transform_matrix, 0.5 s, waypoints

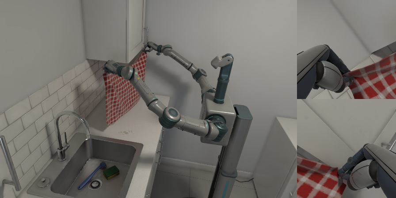R 634 -584 1390, 73 -30 -61, 57 -22 79, 0, tips 17 42 123, 26 49 119, 7 49 124, -8 28 65, -17 31 56. L 768 -2 1393, 66 -39 -64, -58 26 -77, 0, tips 14 -39 123, 18 -50 119, 6 -50 123, -8 -29 64, -17 -31 56. Camera 317 1232 1881, 12 -88 -47, -98 -17 5
right matrix: 0.372 0.569 0.733 0.634 0.928 -0.224 -0.297 -0.584 -0.005 0.791 -0.612 1.390; gripper: 0.000; thumb: 0.017 0.042 0.123; index: 0.026 0.049 0.119; middle: 0.007 0.049 0.124; ring: -0.008 0.028 0.065; little: -0.017 0.031 0.056
left matrix: -0.468 -0.584 0.664 0.768 -0.882 0.264 -0.390 -0.002 0.052 -0.768 -0.639 1.393; gripper: 0.000; thumb: 0.014 -0.039 0.123; index: 0.018 -0.050 0.119; middle: 0.006 -0.050 0.123; ring: -0.008 -0.029 0.064; little: -0.017 -0.031 0.056

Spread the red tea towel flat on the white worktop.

right matrix: 0.372 0.568 0.734 0.638 0.928 -0.223 -0.298 -0.584 -0.006 0.792 -0.610 1.389; thumb: 0.020 0.074 0.105; index: 0.019 0.037 0.114; middle: 0.004 0.033 0.114; ring: -0.008 0.028 0.064; little: -0.016 0.031 0.057
left matrix: -0.468 -0.583 0.665 0.769 -0.882 0.262 -0.391 -0.002 0.054 -0.769 -0.637 1.392; thumb: 0.020 -0.072 0.105; index: 0.020 -0.038 0.115; middle: 0.004 -0.033 0.114; ring: -0.008 -0.029 0.063; little: -0.016 -0.030 0.058
